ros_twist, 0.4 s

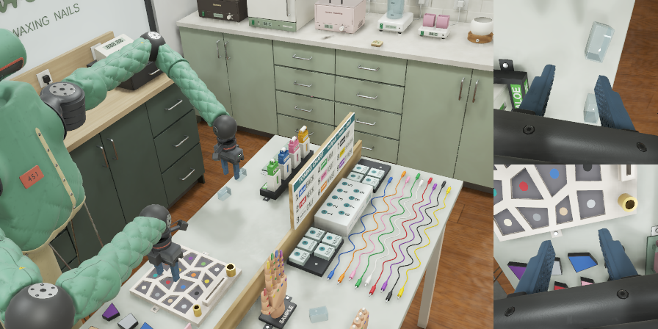R 513 -21 149, 0 0 -100, 98 -21 0, 50. L 504 538 113, 1 0 -100, -93 37 0, 46. Base. Camera 1163 -902 1246, -31 76 -57, 94 32 -9

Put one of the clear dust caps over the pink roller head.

right_twist: {linear: {x: 0.000, y: 0.000, z: 0.000}, angular: {x: 0.00, y: 0.00, z: 0.00}}
right_gripper: {position: 0.050}
left_twist: {linear: {x: -0.071, y: -0.027, z: -0.111}, angular: {x: 0.00, y: 0.01, z: -0.07}}
left_gripper: {position: 0.046}
cmd_vel: {linear: {x: 0.000, y: 0.000}, angular: {z: 0.000}}
